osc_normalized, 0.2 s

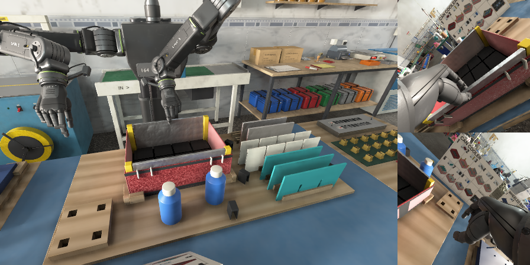R 494 -297 207, 0 0 -100, 100 -1 0, 21, tips 12 16 104, 13 63 105, 5 37 62, -8 34 55, -18 33 50. L 383 -6 134, 4 1 -100, -100 -6 -4, 0, tips 13 -30 104, 13 -47 106, 6 -38 52, -9 -36 47, -17 -32 45. Base. Camera 1034 -86 482, -82 25 -52, 28 96 1

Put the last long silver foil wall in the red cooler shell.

[0.000, 0.000, 0.000, 0.000, 0.000, 0.000, 0.49, 0.000, 0.000, 0.000, 0.000, 0.000, 0.000, 0.000, 0.000, 0.000, 0.000, 0.000, 0.000, 0.000, 0.000, 0.000, -0.007, -0.002, 0.000, 0.000, 0.000, 0.000, 0.97, -0.001, 0.010, 0.001, 0.000, -0.014, 0.000, 0.000, 0.000, 0.000, 0.000, 0.000, 0.000, 0.000, 0.000, 0.000, 0.000, 0.000, 0.000]
